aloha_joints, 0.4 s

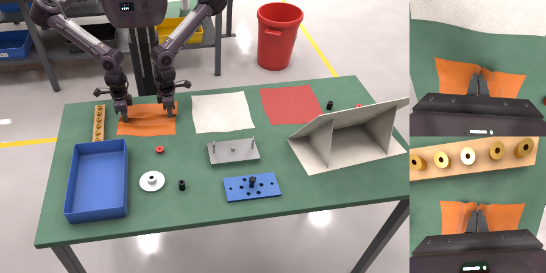R joints 99 18 -126 89 -57 9 71, 493 -91 875, 0 0 -100, -100 0 0, 2. L joints 98 19 -125 89 -58 8 70, 496 102 875, 0 1 -100, 100 0 0, 2. Torso joints 778. Base. Camera 1620 112 1872, -69 9 -72, 14 99 -1
[1.714, 0.330, -2.189, 1.547, -1.006, 0.143, 1.218, 0.02, 1.720, 0.308, -2.193, 1.551, -0.993, 0.150, 1.240, 0.02, 0.778, 0.000, 0.000, 0.000]

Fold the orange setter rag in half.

[1.776, 0.366, -2.153, 1.620, -1.060, 0.160, 1.242, 0.01, 1.781, 0.341, -2.156, 1.616, -1.047, 0.171, 1.260, 0.03, 0.778, 0.000, 0.000, 0.000]
